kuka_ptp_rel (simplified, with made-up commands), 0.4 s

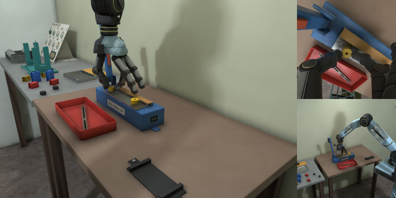R joints -24 43 -11 93 11 45 83, 755 197 98, 0 1 -100, 24 -97 -1, 21, tips 0 -22 175, 30 108 170, 0 22 178, -30 107 170. Torso joints 531. Camera 171 -388 355, 76 54 -36, 58 -81 1

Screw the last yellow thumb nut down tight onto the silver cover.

PTP_REL {A1 -6.43, A2 1.59, A3 -9.38, A4 -0.33, A5 8.75, A6 1.69, A7 31.36}
GRIP(5.7)
SET_index({index_x 0.0, index_y -6.1, index_z 3.0})
SET_ring({ring_x 0.0, ring_y -6.0, ring_z 2.7})
